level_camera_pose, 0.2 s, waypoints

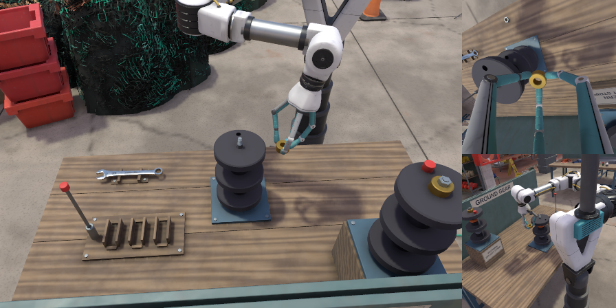R 144 713 700, -23 97 -7, 71 12 -70, 33, tips 0 -25 199, 18 10 199, -20 12 199. Base. Camera 971, -1 73 68, 100 1 0
R536678425477597493571512430033t500500500i500500500m500500500 B500500500

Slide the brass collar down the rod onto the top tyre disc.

R527668425481597485592512463019t500517495i478487492m523486491
